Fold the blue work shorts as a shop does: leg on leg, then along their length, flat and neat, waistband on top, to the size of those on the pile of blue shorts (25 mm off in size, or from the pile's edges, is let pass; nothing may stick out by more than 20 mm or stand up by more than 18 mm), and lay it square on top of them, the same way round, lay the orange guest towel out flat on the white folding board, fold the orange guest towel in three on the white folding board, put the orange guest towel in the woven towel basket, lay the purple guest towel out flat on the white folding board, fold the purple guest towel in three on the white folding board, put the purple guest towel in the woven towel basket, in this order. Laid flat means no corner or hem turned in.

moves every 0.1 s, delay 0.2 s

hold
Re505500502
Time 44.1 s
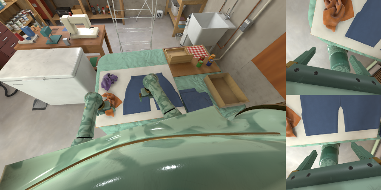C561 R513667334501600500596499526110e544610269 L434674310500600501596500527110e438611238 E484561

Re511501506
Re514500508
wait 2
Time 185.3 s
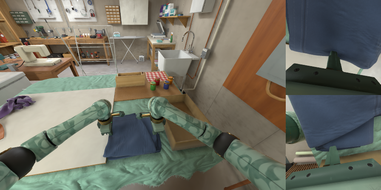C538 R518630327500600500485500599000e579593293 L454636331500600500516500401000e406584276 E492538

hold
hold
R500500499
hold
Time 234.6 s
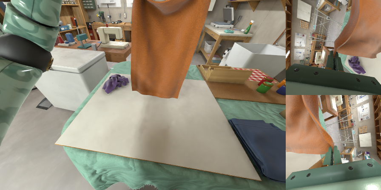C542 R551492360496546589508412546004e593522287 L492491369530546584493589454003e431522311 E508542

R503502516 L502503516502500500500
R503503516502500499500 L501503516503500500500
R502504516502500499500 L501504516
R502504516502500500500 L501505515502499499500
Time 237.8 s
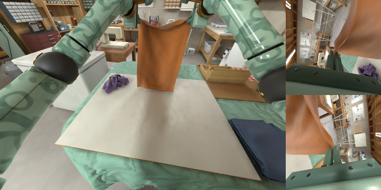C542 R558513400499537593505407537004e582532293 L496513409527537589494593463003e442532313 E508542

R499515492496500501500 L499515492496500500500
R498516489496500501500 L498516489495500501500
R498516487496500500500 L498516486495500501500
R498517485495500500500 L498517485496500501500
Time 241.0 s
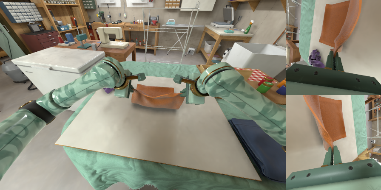C542 R549580339494578562511439578004e609567273 L487580348522578558489561422003e411568303 E508542

R498521478495500501500 L497520478495500500500
R497520478495500501500 L497520478494500500500
R497519479495500500500 L497519479495500501500
R497518480495500500500 L497518480495500501500
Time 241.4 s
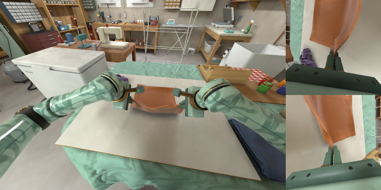C542 R548590329494582557512444582004e612571268 L486590338522582552488555418003e407572299 E508542

R497517481495500501500 L498517481495500501500
R497515482495500501500 L498515482495500501500
R498514484495500501500 L497514483496500501500
R498513485495500500500 L497513485496500500500
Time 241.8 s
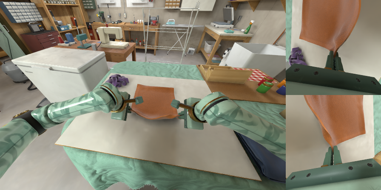C542 R546599320493586551512450586004e613574265 L485599329520586546488549414003e405574297 E508542

R498513485495500500500 L498513485496500500500
R498512486496500501500 L498512486495500501500
R498512487496500501500 L498512486495500501500
R498512487496500500500 L499511487496500500500
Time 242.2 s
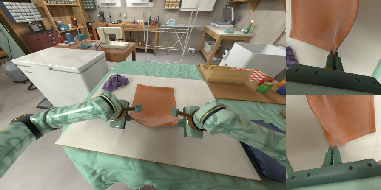C542 R545605313493589545513457589004e614576263 L484605322520589541487544411003e404577294 E508542

R498511487496500500500 L498510488496501500500
R499509488496500501500 L498510487496501501500
R499509487496500501500 L498509487496500501500
R499509487496500500500 L498508488496500501500
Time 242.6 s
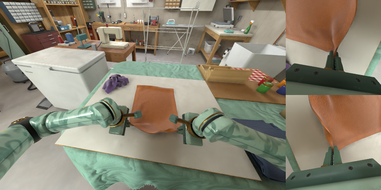C542 R544610308492591540513462591004e614578261 L483610317519592535487538408003e402579293 E508542

R498507488496500500500 L498507488496500501500
R498506489496500501500 L499507488496500500500
R498506489497500501500 L499506488497500500500
R498506488497500500500 L498505488498500500500e499506495
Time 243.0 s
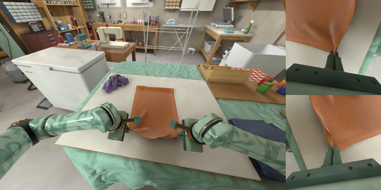C542 R544614302491593534514467593004e615579259 L482614311518594530486532406003e402580291 E508542

R499505488 L498505489
R499505489498499500500e500506494 L499505489498500500500
R498505489 L499505489498500501500
R498504489498500501500 L498504490498500501500
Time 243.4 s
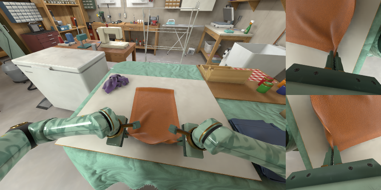C542 R543616298491595531514471595004e615580258 L481616307518595527486530405003e401582289 E508542

R498503490 L498504490
R499504490498500500500 L499504489498500500500
R499504489498500500500 L499503489
R499502489 L498502490498500500500
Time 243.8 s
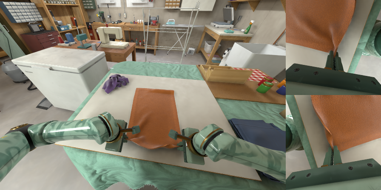C542 R542619293490595529514473595004e615582255 L481619302517595525486527405003e401583288 E508542

R499501490498500500500 L498502490
R499501492 L499502491498500501500
R499501495
hold
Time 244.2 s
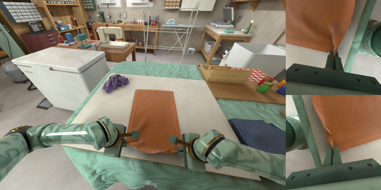C542 R542620289490596526514475596004e615582254 L480620298518596523486525404003e400584287 E508542

L500499499
hold
hold
hold
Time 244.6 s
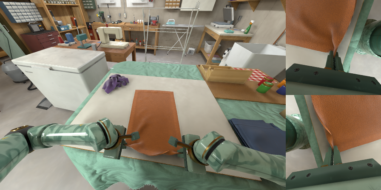C542 R542620287490596526514475596004e615583254 L480620296517596521486524404003e400584287 E508542

L499500500
R500500500499500500500 L498500500
R500501500498500500500 L496501500499500500500
R501501499 L495501500498500500500
R501501499499500501500 L494501500498500500500
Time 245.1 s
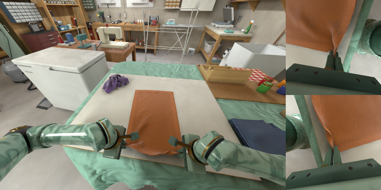C542 R542621288490596525514476596004e615583254 L479621296517596521486524404003e400583287 E508542

R501501500498500501500 L494501500
L495501500499500500500
hold
R500500499 L498500500499500501500
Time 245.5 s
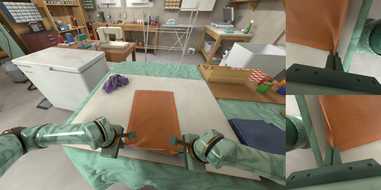C542 R542621288489597523514479597004e616582254 L477621297517597519486522403003e397583286 E508542

hold
hold
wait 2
R500500499499500500510 L500500499499500500510
R500500499498500500509 L500500498498500500500
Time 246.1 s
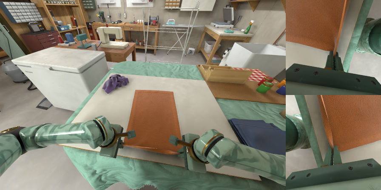C542 R542621287489597523514479597004e616582254 L476621297517597519486521403003e396582285 E508542

R499499498498500500500 L500500498498500500500
R499499497498500500500 L500500498498500500503
R500500497497500500500 L499500497498500501500
R500500496497500500500 L499499496497500501500
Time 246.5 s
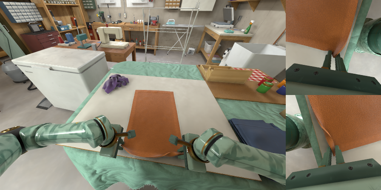C542 R542621287489597521514480597013e616582254 L476621296517597517486519403013e396582286 E508542

R499500494497500501503 L500499494497500500500
R499500492496500501500 L499500493496500500500
R499500492496500501500 L499500492496500501500
R499500492496500500497 L499500491496500501500
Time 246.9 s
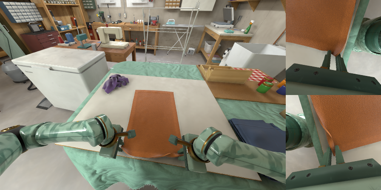C542 R542622285488598517514485598017e616581255 L476621295516598512486515402016e397581286 E508542

R499500491496500500500 L499500491496500500500
R498500491496500501509 L499500491496500500500
R499500492496500501500 L499500492496500501500
R499500493496500500510 L500500494496500501503
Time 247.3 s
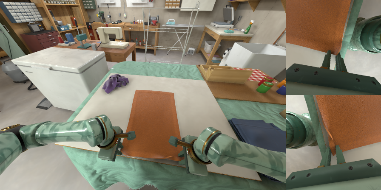C542 R541622282488599511514490599017e616581255 L476621291515599507486509401016e396581286 E508542

R500500496497500500504 L500499496497500501500
R500499498498500500512 L500498498498500501506
R500496499 L500496500
R500494500500500499510 L500494500500500501506
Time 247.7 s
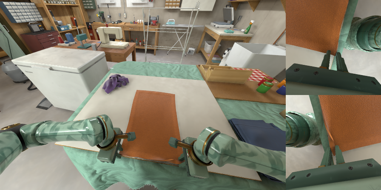C542 R541622279487599505514497599014e616580255 L476621288514599501486503401019e397580287 E508542

R500491500 L501492500501500501500
R500489501500500499507 L502490501501500501506
R500488501500500499500 L501488501
R500487502500500499506 L501487501501500501507
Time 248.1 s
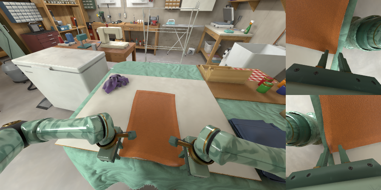C542 R541619279488599505514497599031e616578258 L476619288512599501486502401031e398578290 E508542

R501485503500500498500 L502486502e505493508
R501486503 L502487503
R500491502 L501492502
hold
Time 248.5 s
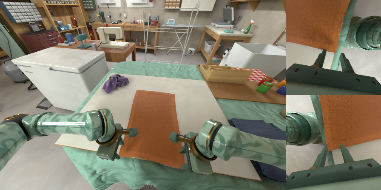C542 R541614280490599505514497599044e616574262 L476613289511599502486504401044e400575293 E508542

R500500500501500500500
hold
R500500499500500500500
R500499500 L500499500
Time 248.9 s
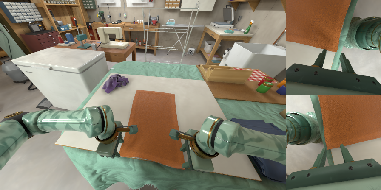C542 R541611281490599505514496599044e616572263 L477612290511599502486503401044e400573294 E508542

R500498504 L501498505501500500500
R501497509501500500497e498502501 L502497510502500500497
R501496512502500500500 L502496512
R501496513503500500500 L502496513502500500500
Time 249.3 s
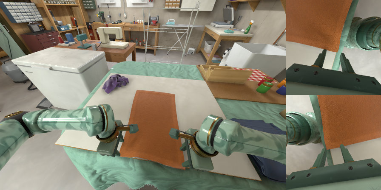C542 R541611282490599505514496599043e616572264 L477611292511599503486504401043e401573295 E508542

R501496515503500499500 L503496515503500500500
R501495517503500499497 L503496516503500500497
R502495519503500500500 L504495519503500499500
R503495521503500500497 L504495521503500499497
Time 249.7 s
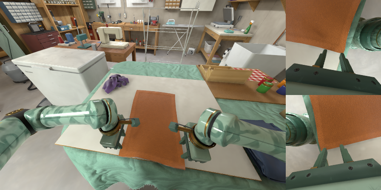C542 R542609289491599509514492599038e615571265 L478609298511599506486507401038e402572296 E508542

R503495524504500500500 L505495524503500500500
R502495526504500499497 L505495526504500499497e507502503
R502495529504500499500 L505495529505500499500e507504502
R503495532505500500496 L505496532505500499496e508503503
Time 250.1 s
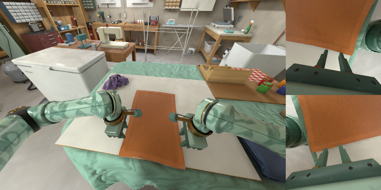C542 R543607299491599514514488598032e614570266 L480607308512599510486512402032e403570298 E508542

R504495534506500500500 L507495535506500499500e510503504
R504496536506500499496 L507496537506500499496e512504504
R504496539507500499500 L507497539506500499500e513505504
R504497541507500499496 L507498540507500499496e514505504
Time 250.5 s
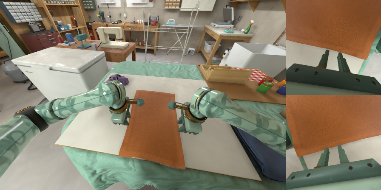C542 R544605311492598520514482597028e611571269 L483606321513598517486518403028e407572299 E508542

R505498542507500499500 L508498542507500499500e516505504
R505499542507500499495 L508498543507500499495e518506504
R505500544508501499500 L508499544508500499500
R505500546509501499496 L509501546509499498496
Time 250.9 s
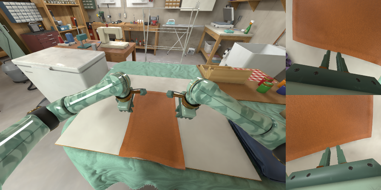C542 R547604332494595530513471595015e606573273 L486605341514595526486528405015e413574301 E508542

R505502547510500499500 L509503546509500498500
R506504547510500499500 L508504546510500499500
R506506544509500499500 L508505545510500499500
R505506542509500499496 L507507541509500498496
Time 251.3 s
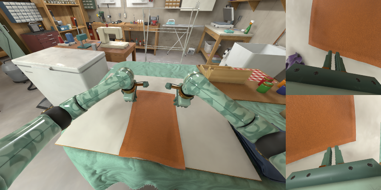C542 R549606352495591541513460591011e599575277 L490606362516591537486539409011e422576303 E508542

R504507538509500499500 L506507537508500498500
R504507532508500499495 L506507533508500499495
R504507527508500499500 L506507528508500499500
R503508522507500499500 L505508523507500499500
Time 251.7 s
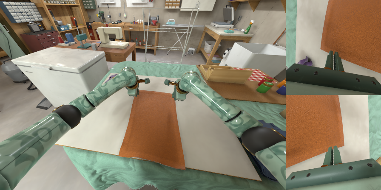C542 R552609370497586551512450586000e591575281 L493609379518586547487550414000e431576305 E508542

R502508517506500499500 L503508519506500499500
R501508513505500500500 L502507516505500499500
R501510509 L502508512
R501511507 L502510508
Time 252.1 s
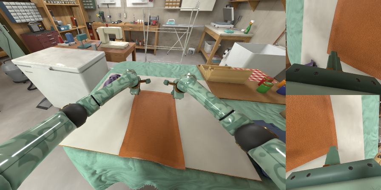C542 R553613379498581558511442581000e587575283 L495613389518582555488557419000e436575306 E508542

R500512506 L501511507
R500513504 L501512505
R501513503 L501512504
R500511502 L500511503
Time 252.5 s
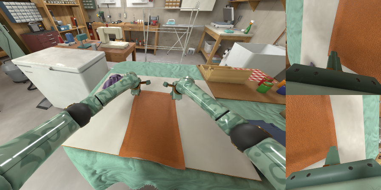C542 R554618383497580559512441580000e584576284 L496618394519581556488558420000e440575306 E508542

R499506501 L500506502
R500501500
hold
hold
